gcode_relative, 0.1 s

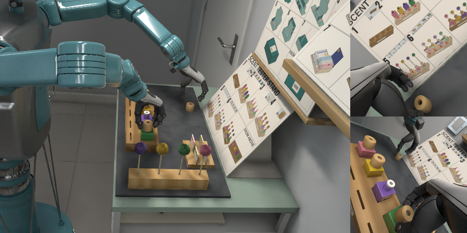R 483 -112 96, 0 -1 -100, 89 45 -1, 34, tips 15 22 124, 23 71 125, 6 71 125. L 675 140 70, 0 0 -100, -100 0 0, 51, tips 15 -14 124, 24 -80 125, 7 -80 125. Base. Camera 375 -1062 715, 17 84 -52, 98 -12 13

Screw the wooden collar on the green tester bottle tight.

T1 G91 G1 X0.6 Y-0.1 Z0.6 A0.1 B0.0 C6.3 S33.6
T2 G91 G1 X0.0 Y0.0 Z0.0 A0.0 B0.0 C0.0 S50.8
